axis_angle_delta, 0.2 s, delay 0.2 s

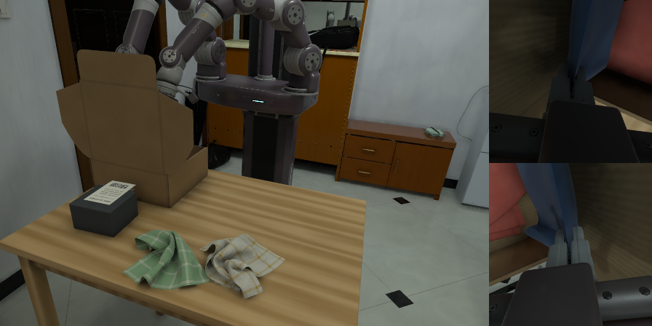R 542 -205 190, 45 11 -89, 88 11 46, 8. L 527 -80 193, 46 0 -89, -88 -10 -46, 8. Base. Camera 1196 548 510, -82 -41 -41, -46 89 4

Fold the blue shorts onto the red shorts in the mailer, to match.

right position: -0.2 0.0 -3.2; rotation: -0.05 -1.00 -0.07 0.5; gripper: 0.7
left position: 0.0 0.1 -3.3; rotation: -0.12 -0.99 -0.07 0.3; gripper: 0.7
base: 0.0 0.0 0.0
